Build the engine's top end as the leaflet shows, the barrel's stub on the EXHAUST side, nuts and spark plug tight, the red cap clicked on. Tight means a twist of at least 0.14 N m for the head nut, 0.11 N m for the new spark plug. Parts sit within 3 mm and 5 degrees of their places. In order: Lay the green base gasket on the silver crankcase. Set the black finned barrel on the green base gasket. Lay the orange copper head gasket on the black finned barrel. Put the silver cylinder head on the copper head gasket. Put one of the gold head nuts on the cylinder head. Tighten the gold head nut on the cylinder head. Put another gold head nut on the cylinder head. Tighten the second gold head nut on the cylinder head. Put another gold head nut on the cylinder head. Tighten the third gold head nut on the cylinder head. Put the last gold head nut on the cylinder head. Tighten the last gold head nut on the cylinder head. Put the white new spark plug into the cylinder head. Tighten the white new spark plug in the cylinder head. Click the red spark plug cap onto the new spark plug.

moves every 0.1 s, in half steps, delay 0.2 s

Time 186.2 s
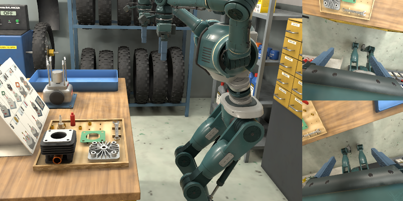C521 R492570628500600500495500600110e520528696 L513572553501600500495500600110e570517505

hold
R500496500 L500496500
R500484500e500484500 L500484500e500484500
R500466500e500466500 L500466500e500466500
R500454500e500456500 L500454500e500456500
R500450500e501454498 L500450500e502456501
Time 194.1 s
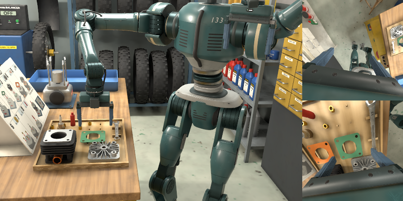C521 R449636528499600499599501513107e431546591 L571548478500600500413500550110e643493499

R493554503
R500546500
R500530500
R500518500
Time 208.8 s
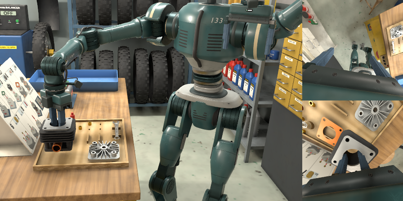C521 R422622498500600501580500440032e437560570 L571548478500600501413500550110e643493499

R476440590498470499500
R474448596498470499500
R474450596500468500500
R474452596500468500500
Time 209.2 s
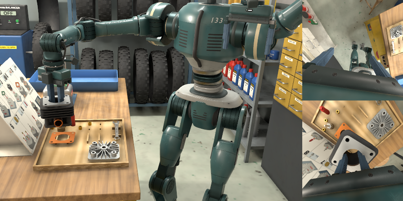C521 R417607513500600501590500456032e432553587 L571548478500600501413500550110e643493499

R474452596500468500500
R474452596498468499500
R473450598498468499500
R473450598499468502500
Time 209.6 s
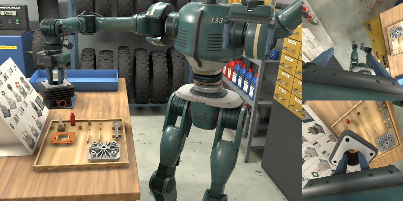C521 R412599535500600501598500479032e431550606 L571548478500600501413500550110e643493499

R474452596499468502500
R474452596500470500500
R474452596500470500500
R474452596500468500500
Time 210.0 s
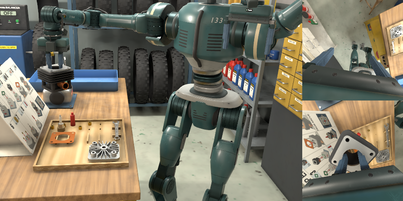C521 R406590556500600500600500503032e434547624 L571548478500600501413500550110e643493499

R474454596500468500500
R473458598500468500500
R473462598500468500500
R473468601500468500500
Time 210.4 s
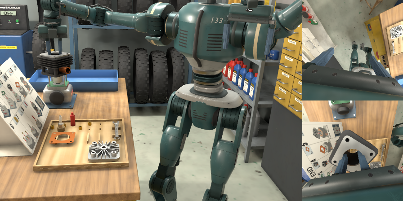C521 R400581577500600500596500527032e440545638 L571548478500600501413500550110e643493499

R473472601499468502500e524504536
R472478603500468500500
R472482603500468500500
R472486603500468500500e526476528 Le500498500
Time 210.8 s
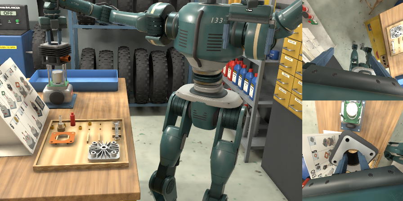C521 R394575600500600500587500550032e446545647 L571549478500600501413500550110e643493499

R473490601500468500500e524464524
R476492590502472501500e523464519
R482494575499478502500e518466513
R489502546500486500500e508480506
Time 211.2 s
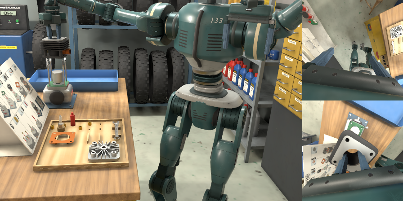C521 R388574622501600500572499569032e452541653 L571548478500600500413500550110e643493499

R495506521502492501500e503490502
R499506504e502492501
R502502501
hold
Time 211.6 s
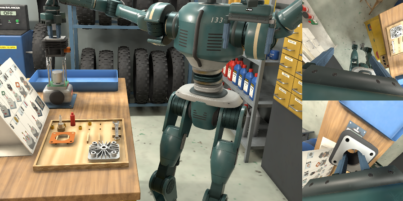C521 R385576634500600500563500578032e455536655 L571548478500600500413500550110e643493499

R503492500
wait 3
R503492500
R504496498
R504498498
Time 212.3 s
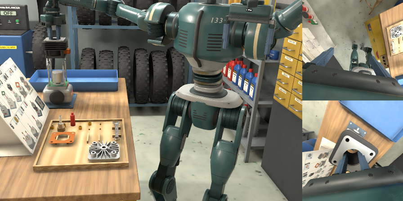C521 R385577634500600500563500578032e455536655 L571548478500600500413500550110e643493499

R504496498
R504496498
R504498498498500499500
R503500500
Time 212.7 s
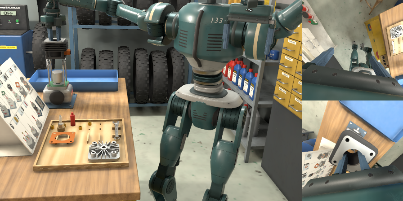C521 R385578634500600500563499578032e455536656 L571548478500600500413500550110e643493499

R503500500
R503498500
R503498500
R504500501
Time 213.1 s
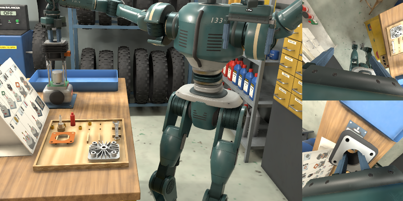C521 R385580634501600500563500578032e455536656 L571548478500600500413500550110e643493499

R504500501
R504498501
hold
hold
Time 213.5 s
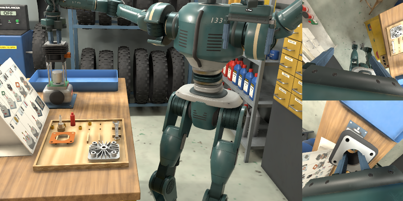C521 R385582634500600500563500578032e456536656 L571548478500600500413500550110e643493499

R503490500
hold
R503500500
R504518501
R504532501500502500500
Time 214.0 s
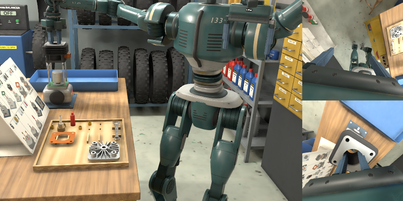C521 R385582634501600500563500578032e456536656 L571548478500600500413500550110e643493499

R504538501
R504538501
R504532501
R504526501
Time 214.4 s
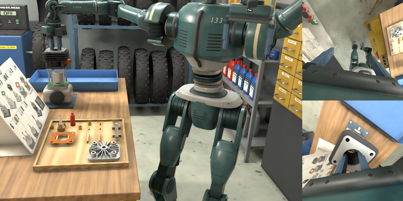C521 R385591634500600499563501578032e456537657 L571548478500600500413500550110e643493499

R504524501
R504528501
R504534501e494512498
R504538501
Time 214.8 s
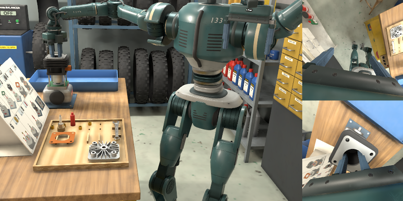C521 R385599634500600499563501578032e456537657 L571548478500600500413500550110e643493499

R504540501
R504534501
R504522501
R504510501
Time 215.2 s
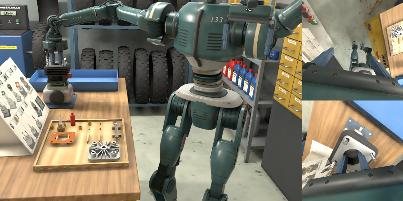C521 R385609634500600499563501578032e455539656 L571548478500600500413500550110e643492499

R504502501
hold
R504498501
R503498502501500498490
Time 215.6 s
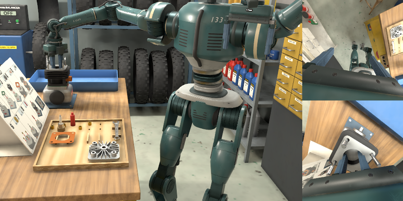C521 R385612633500600500563500577032e454540655 L571548478500600501413500550110e643492499

R503498502501500498490
R503498502500500500490
R503500500500500500497
R501502498
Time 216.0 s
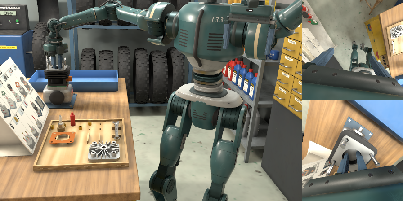C521 R385612634500600500563500577022e454539655 L571549478500600500413500550110e643492499

hold
hold
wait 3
R500476500
R500448500
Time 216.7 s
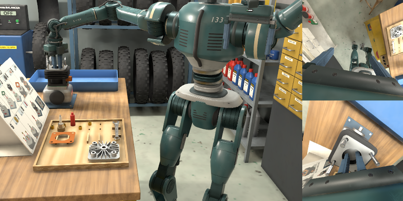C521 R385612634500600500563500577019e454539655 L571549478500600500413500550110e643492499

R500422503
R501410496500498500505e507494505
R508418471500494500500e500498500
R519434442500488500510
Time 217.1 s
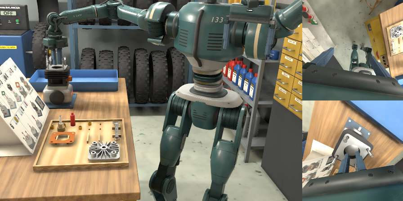C521 R385604634500600500563500577019e456538657 L571548478500600500413500550110e643492499

R528468412502482501500
R533500394502478501510
R534520385500478500500
R536528386500478500510
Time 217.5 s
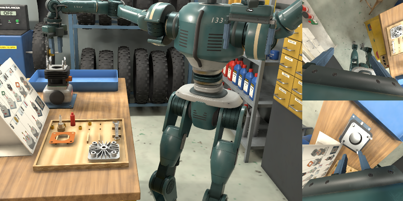C521 R389588622500600500557500582034e455537656 L571548478500600500413500550110e643493499

R535534388500476500500
R535538388499476502510
R534544392499476502500
R533548394499476502510
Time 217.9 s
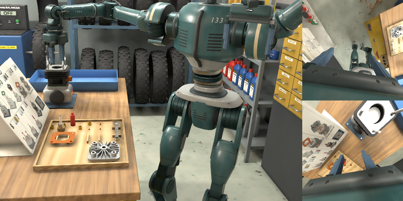C521 R396594597499600501541499591053e449539650 L571548478500600500413500550110e643493499

R533552394500478500500
R533552394500478500510
R532552395500476503500
R532552395500476503509
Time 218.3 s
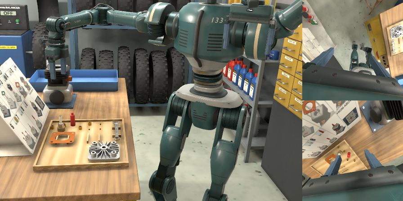C521 R403604574498600501525500597071e441545638 L571548478500600500413500550110e643493499

R534552397499476502500e473532417
R532552395499478502510e479532415
R531550397499478502500
R531554400499478502505
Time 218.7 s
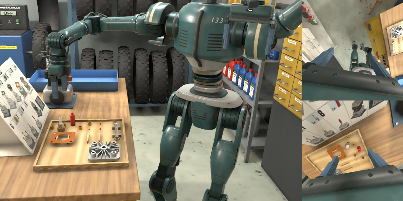C521 R410616551497600501507499600089e433553621 L571549478500600500413500550110e643493499

R524556421499482502500
R518556447499488502500
R510544472499494502500
R502530490
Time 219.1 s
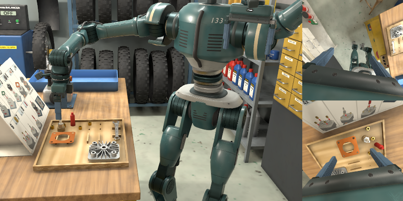C521 R416628530496600500491499600103e431561602 L571548478500600500413500550110e643493499

R500518497
R500510500
R500504500
hold
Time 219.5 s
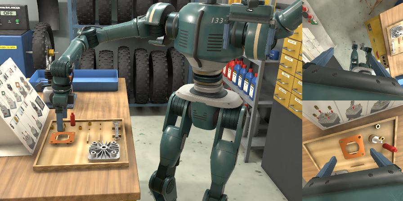C521 R417635526495600500489499599103e432564598 L571548478500600500413500550110e643493499

hold
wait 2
R497520500501498496500
R496544499503498492500
R497556500
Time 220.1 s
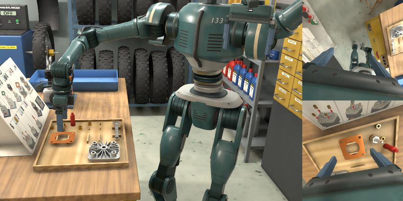C521 R417636526495600500489500599103e432565598 L571548478500600500413500550110e643493499

R498554499501500498500
R500540500
R500528500
R500516500
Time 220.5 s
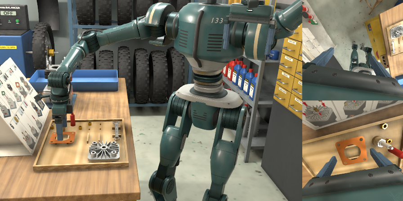C521 R417646526499600501488499599103e433569594 L571548478500600500413500550110e643493499

R500508500
R499504502
R500502500500500500487
hold
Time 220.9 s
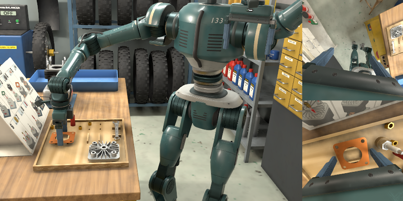C521 R417651526499600501488499599103e434570593 L571548478500600500413500550110e643493499

hold
hold
R500500500500500500497
hold
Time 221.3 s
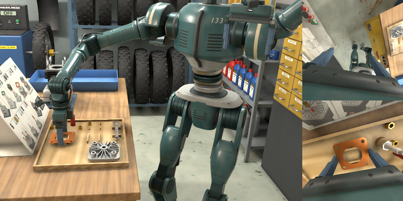C521 R417651526499600501488499599092e434571593 L571548478500600500413500550110e643493499

hold
R499476502
R499450502
R498424506500502500500
R495410514501506498500
R489406534501514498500
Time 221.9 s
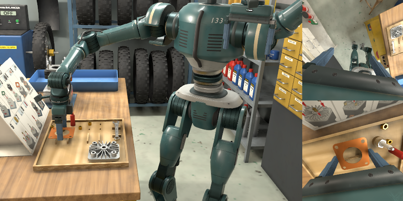C521 R417644526499600501488499599092e433569595 L571548478500600500413500550110e643493499

R484414555500524500500
R478426577500534500500
R473438591500540500500
R470446599501542498500
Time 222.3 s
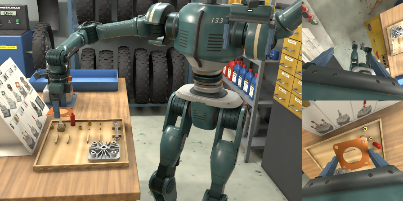C521 R414624535499600501502499600092e432560604 L571548478500600501413500550110e643493499

R469450603501544498500
R469450600500544500500
R469448600500544500500
R469446600500546500500
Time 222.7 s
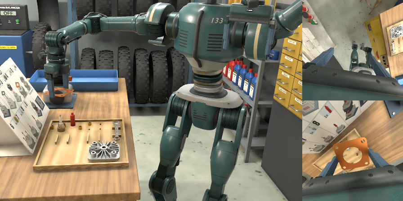C521 R407612557499600501534499594092e434552623 L571548478500600501413500550110e643493499

R468448602500546500500
R468450602501544498500
R469454603501544498500
R468460605500544500500
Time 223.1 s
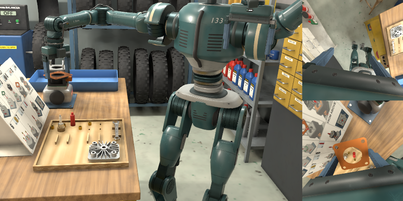C521 R401601579500600501564500577092e441544639 L571548478500600501413500550110e643493499

R466466608500546500500e534482541
R465476610500546500500e534492539
R465486610500544500500
R466494611502544501500
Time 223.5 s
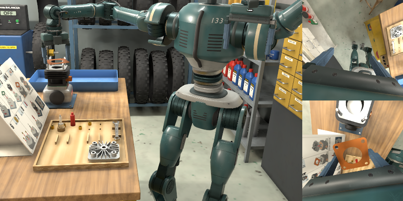C521 R394592603500600501586499551092e449539650 L571549478500600501413500550110e643493499

R467500609502542501500
R471508590502536501500
R477514567500528500500
R487520540500516500500
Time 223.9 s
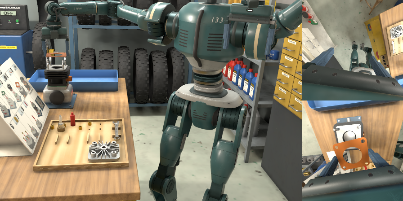C521 R387591626500600500598500521092e455537656 L571549478500600500413500550110e643493499

R496520517502506501500
R500514503
R500508500
hold
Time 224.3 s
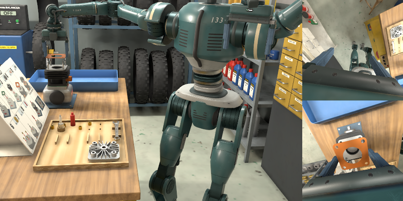C521 R385595634500600501599500510092e456537656 L571548478500600500413500550110e643493499

hold
hold
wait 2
R497484500
R495464504
